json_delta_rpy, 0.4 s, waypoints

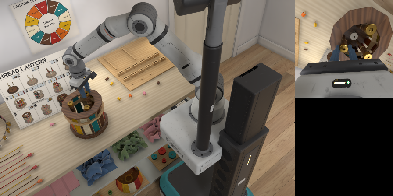R 467 413 178, 0 -1 -100, -54 84 0, 27. Base. Camera -519 619 1092, 61 -33 -72, -56 -83 -9

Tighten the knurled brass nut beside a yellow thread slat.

{"arm": {"position": {"x": -0.2, "y": -0.5, "z": -0.1}, "rotation": {"roll": 0.0, "pitch": 0.0, "yaw": -37.7}, "grip": 0.17}, "base": {"forward": 0.0, "left": 0.1, "turn_left": 0.0}}
